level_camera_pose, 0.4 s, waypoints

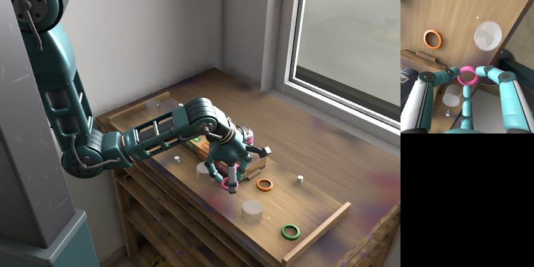R 61 693 739, 6 100 1, -82 5 -56, 38, tips 0 -26 152, 24 14 152, -25 14 152. Base. Camera 769, -1 59 81, 100 2 0
R515673435506600501418505444038t500500500i500500500m500500500 B500500500

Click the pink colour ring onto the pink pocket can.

R523648456510599504433510427023t500506498i491496497m508496497
